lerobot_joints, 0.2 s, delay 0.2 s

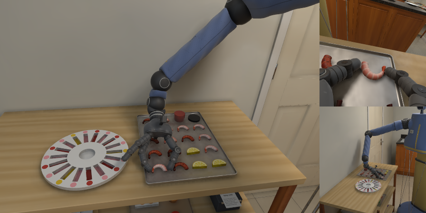R joints 70 44 -115 89 -34 49 98, 569 -116 27, -48 77 -42, 80 58 16, 93, tips 0 -35 176, 15 125 156, -15 37 179. Torso joints 936. Base. Camera 343 381 567, 37 -79 -49, -89 -45 3
{"j1.pos": 70.0, "j2.pos": 43.7, "j3.pos": -115.1, "j4.pos": 89.2, "j5.pos": -33.7, "j6.pos": 49.3, "j7.pos": 97.7, "grip.pos": 61, "thumb_x.pos": 0.0, "thumb_y.pos": -35.2, "thumb_z.pos": 175.5, "index_x.pos": 15.2, "index_y.pos": 124.8, "index_z.pos": 156.3, "middle_x.pos": -15.2, "middle_y.pos": 36.7, "middle_z.pos": 178.5, "t1.pos": 936.4, "forward.pos": 0.0, "left.pos": 0.0, "turn_left.pos": 0.0}

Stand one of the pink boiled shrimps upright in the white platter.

{"j1.pos": 70.0, "j2.pos": 43.7, "j3.pos": -115.1, "j4.pos": 89.2, "j5.pos": -33.7, "j6.pos": 49.3, "j7.pos": 97.8, "grip.pos": 48, "thumb_x.pos": 0.0, "thumb_y.pos": -26.7, "thumb_z.pos": 175.8, "index_x.pos": 15.2, "index_y.pos": 124.7, "index_z.pos": 156.4, "middle_x.pos": -15.2, "middle_y.pos": 30.9, "middle_z.pos": 177.3, "t1.pos": 936.3, "forward.pos": 0.0, "left.pos": 0.0, "turn_left.pos": 0.0}
